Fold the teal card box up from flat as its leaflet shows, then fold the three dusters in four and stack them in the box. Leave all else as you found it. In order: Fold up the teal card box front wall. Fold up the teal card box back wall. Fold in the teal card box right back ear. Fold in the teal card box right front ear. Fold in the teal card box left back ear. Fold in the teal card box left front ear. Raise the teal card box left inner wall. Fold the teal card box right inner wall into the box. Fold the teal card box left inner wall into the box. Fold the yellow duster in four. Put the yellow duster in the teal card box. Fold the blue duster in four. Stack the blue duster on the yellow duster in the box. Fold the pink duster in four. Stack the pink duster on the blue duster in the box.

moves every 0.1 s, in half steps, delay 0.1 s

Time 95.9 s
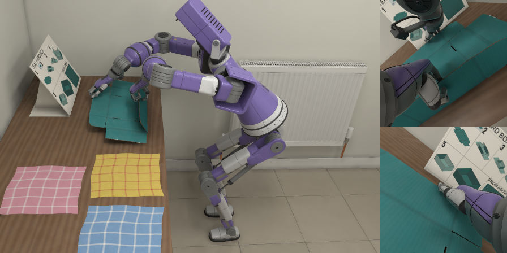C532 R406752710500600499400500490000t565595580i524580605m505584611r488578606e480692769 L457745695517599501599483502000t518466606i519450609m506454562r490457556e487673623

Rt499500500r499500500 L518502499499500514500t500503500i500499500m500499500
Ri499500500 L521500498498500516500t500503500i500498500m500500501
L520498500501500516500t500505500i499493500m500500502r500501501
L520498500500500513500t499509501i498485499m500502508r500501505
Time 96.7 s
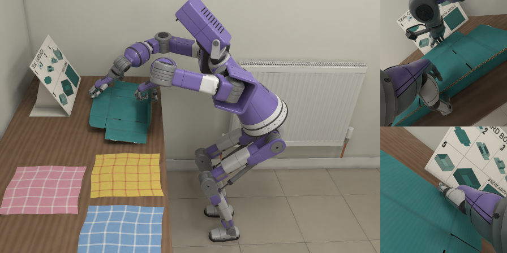C532 R406752710500600500400500490000t564595580i523580604m505584611r487578606e480692769 L464744695498600501600502502031t516487609i516426608m506455572r490458562e488671624

L510496503t500502503m500501502r500501503
Ri500500501 L504500501500500503500t501495499
Lt501492496
Lt501494496
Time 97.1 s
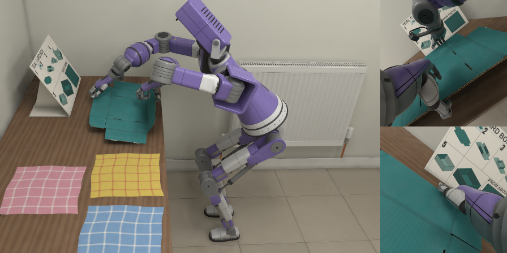C532 R406752710500600500400500490000t564595580i523581605m505584611r487578606e480692769 L465743696495600500600505502037t515491612i516422608m506457574r490460566e488669625

L500500500t500495496
Lt500497497
hold
hold
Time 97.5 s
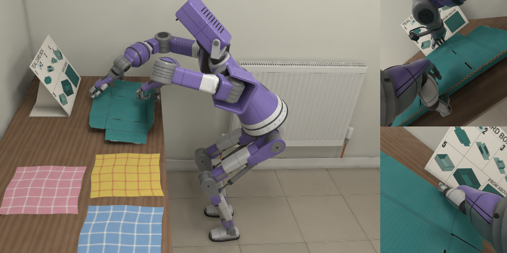C532 R406752710500600500400500490000t564595580i523581605m505584611r487578606e480692769 L465743696494600500600506502031t515485607i516422608m506457574r490460566e488669625

L501482496500506500500t500504508i499495507
L503462490498512499500t500510515i499489515
L503444482498522499500t497515515i500488515
L502438477498528499500t494516508i500485509
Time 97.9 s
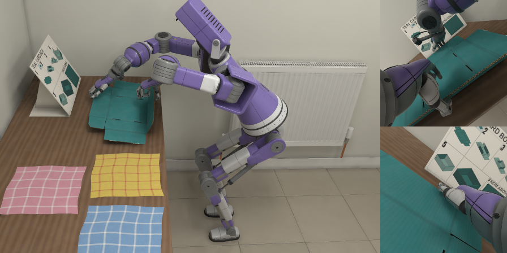C532 R406752710500600500400500490000t564595580i523580605m505584611r487578606e480692769 L466737694495600500600505493047t515496622i515410622m506457574r490460566e490665620

L500454473500534500500t501516502i500486502e535478431
L499480472501536498500t503511499i500489498e532494434
L494494471500534497500
Ri500500499 L488498469500534497500
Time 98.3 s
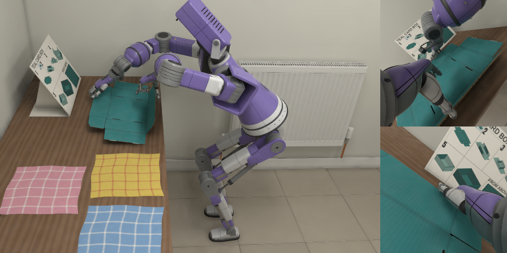C532 R406752710500600500400500490000t564595580i523580605m505584611r487578606e480692769 L465730688496600501595504469069t515511623i515398625m506457574r490460566e497663606

L484498468498534499500
L481500466498534499500
L477498468498534499500
Ri500500501 L472498467500536497500
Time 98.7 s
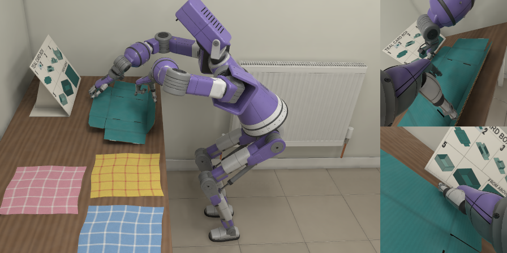C532 R406752709500600500400500490000t564595580i523580604m505584611r487578606e480692769 L462730681497600501584503447070t515512623i515398625m506457574r490460566e502667596

L472500467500536497500
L472500467498536499500e518512473
L471500468498534499500e512512481
L470498470498534499500e506518485
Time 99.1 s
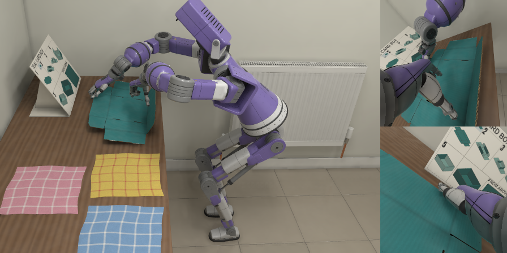C532 R406752710500600500400500490000t564595580i523580605m505584611r487578606e480692769 L457730675498600501570502429070t515512623i515398625m506457574r490460566e506669591

L470500470498534499500e501524488
Ri500500499 L472498471498536499500e499524492
L475500474498536499500
L475502476498536499500
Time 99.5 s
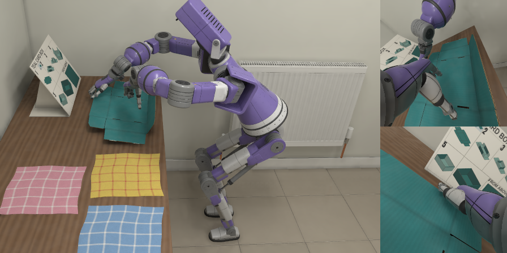C532 R406752710500600500400500490000t564595580i523580605m505584611r487578606e480692769 L451730669500600500550500414070t515512623i515398625m506457574r490460566e506674588

L478510479500536500500
L482524481500536500500
L483550482500534500500
L486570485499532502500
